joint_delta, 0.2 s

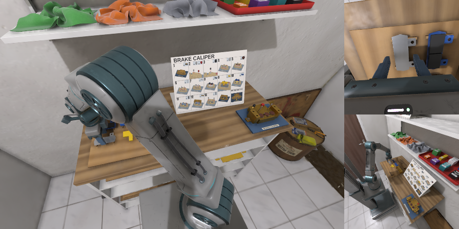R joints -51 28 -10 103 6 49 -51, 429 342 46, 1 0 -100, 100 -3 1, 52. Torso joints 461. Base. Head -15 49. Camera -1 130 610, 64 -17 -75, -26 -96 0

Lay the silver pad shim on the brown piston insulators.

R502514503502502484500500 B500500500 E501500
